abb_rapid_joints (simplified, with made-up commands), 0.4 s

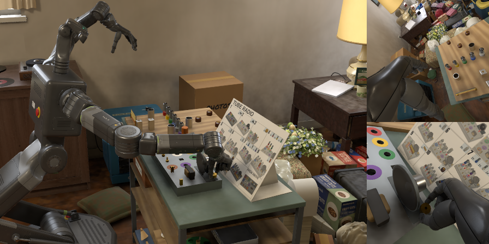R joints 69 77 -56 58 118 -71 -51, 498 -574 64, -8 16 -98, 90 44 0, 13, tips 15 27 125, 15 65 126, 7 45 70, -10 42 62, -22 41 56. L joints 139 49 -77 111 95 -103 62, 434 191 404, 0 0 -100, -100 0 0, 96, tips 15 12 123, 21 -106 124, 4 -106 125, -13 -107 122, -28 -104 102. Torso joints 161. Base. Camera -415 -1998 1006, 44 81 -39, 88 -47 1
T_ROB_R: MoveAbsJ [69.2,76.5,-56.5,57.7,117.6,-70.7,-50.5], v10, fine, tool0;
T_ROB_R: g_MoveTo 13.0;
T_ROB_R: Set_thumb [15.4,26.8,124.5];
T_ROB_R: Set_index [14.9,64.9,125.7];
T_ROB_R: Set_middle [6.6,44.7,69.8];
T_ROB_R: Set_ring [-9.9,41.6,62.0];
T_ROB_R: Set_little [-21.8,41.2,55.8];
T_ROB_L: MoveAbsJ [138.8,49.3,-76.6,110.7,95.3,-102.7,62.0], v10, fine, tool0;
T_ROB_L: g_MoveTo 96.0;
T_ROB_L: Set_thumb [15.1,12.0,123.1];
T_ROB_L: Set_index [21.1,-105.7,124.2];
T_ROB_L: Set_middle [4.0,-106.2,125.3];
T_ROB_L: Set_ring [-12.5,-106.9,121.5];
T_ROB_L: Set_little [-28.1,-104.4,102.2];
Set_torso [160.8];
Set_base [0.0,0.0,0.0];

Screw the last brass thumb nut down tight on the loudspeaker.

T_ROB_R: MoveAbsJ [69.2,76.5,-56.5,57.7,117.5,-70.6,-50.4], v10, fine, tool0;
T_ROB_R: g_MoveTo 9.1;
T_ROB_R: Set_thumb [-0.1,30.7,124.4];
T_ROB_R: Set_index [30.3,61.3,125.7];
T_ROB_R: Set_middle [6.5,44.6,69.8];
T_ROB_R: Set_ring [-9.9,41.6,62.2];
T_ROB_R: Set_little [-21.1,41.3,55.0];
